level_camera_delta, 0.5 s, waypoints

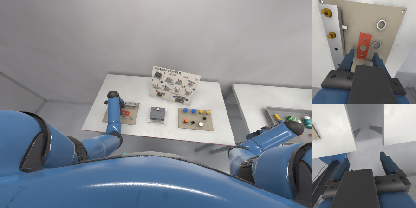R 689 744 169, 0 100 0, 99 0 -10, 94. L -301 830 430, 0 100 0, -19 0 -98, 58. Base. Head 6 59. Camera 894, 0 86 51, 100 0 0

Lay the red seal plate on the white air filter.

R500500500 L491542504501501501492 B500500500
